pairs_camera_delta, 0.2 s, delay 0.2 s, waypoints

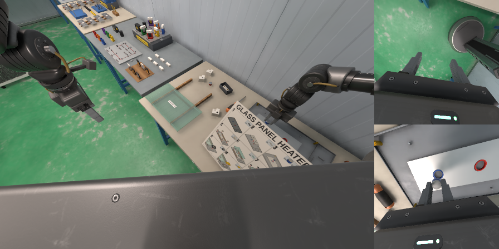R 453 -20 689, 0 50 87, 66 65 -37, 23. L -324 -46 435, 0 49 87, 67 65 -37, 70. Base. Camera 1507, 0 -50 -87

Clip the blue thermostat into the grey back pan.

R: position x=+7 y=+8 z=+11 rotation rx=+0.0 ry=+0.1 rz=-0.1 grip=-23 | L: position x=-1 y=+0 z=+1 | base forward=+0 left=+0 turn_left=+0.0
